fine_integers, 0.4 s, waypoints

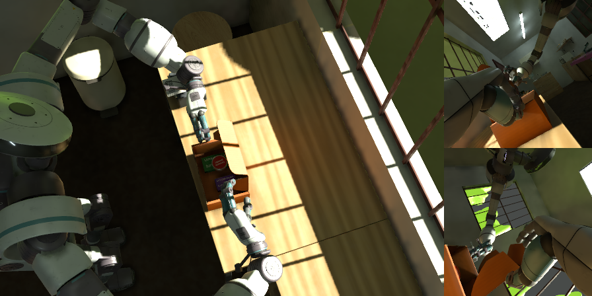R 613 -161 985, 29 90 -33, -47 44 77, 78, tips 22 9 153, 30 107 155, 6 107 154. L 565 119 859, 0 -76 -65, 3 65 -76, 0, tips 20 -47 152, 31 -60 154, 5 -68 155. Base. Camera 461 -679 2644, 8 38 -92, 96 -28 -3
61277,-16119,98474,-3455,21839,13975,7845,2155,863,15316,3013,10747,15470,574,10749,15405,56527,11926,85926,358,28429,-13016,0,1950,-4668,15228,3067,-6001,15400,532,-6839,15535,0,0,0

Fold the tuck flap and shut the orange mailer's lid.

66362,-13923,99684,-572,24111,16003,8289,2161,643,15311,3006,10943,15463,565,10974,15395,56542,11864,85106,311,28609,-12897,57,2049,-4913,15160,3050,-6311,15402,618,-6273,15364,-8,0,2
